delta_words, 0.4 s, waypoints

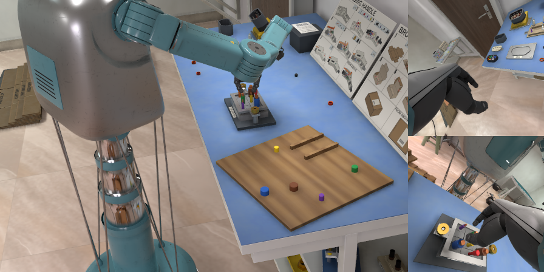R 76 839 1639, 1 100 0, -100 1 9, 13, tips 15 27 125, 15 67 126, 6 43 71. L -399 702 2139, 0 100 0, -36 0 -93, 26, tips 15 -18 124, 15 -75 125, 7 -43 74. Base. Camera 949, -4 52 85, 100 8 0

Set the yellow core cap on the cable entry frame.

R right 37 down 16 near 126 cw 35 close 1t500500500i500499500m500500503 L right 0 tipaway 0 B500500500
